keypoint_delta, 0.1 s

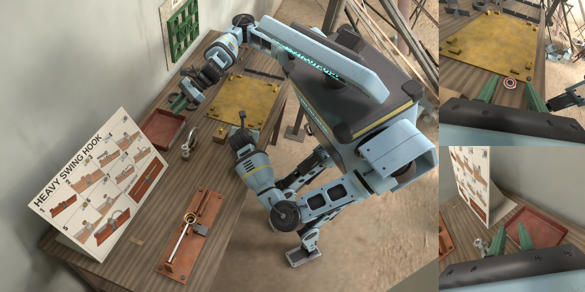R -169 844 884, -70 58 -42, -51 0 86, 26. L 127 963 888, 21 58 79, 97 0 -26, 56. Base. Camera 1001, 1 77 64, 100 -1 0

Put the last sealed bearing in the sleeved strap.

R500500500 L497509510505499496506500500 B500500500
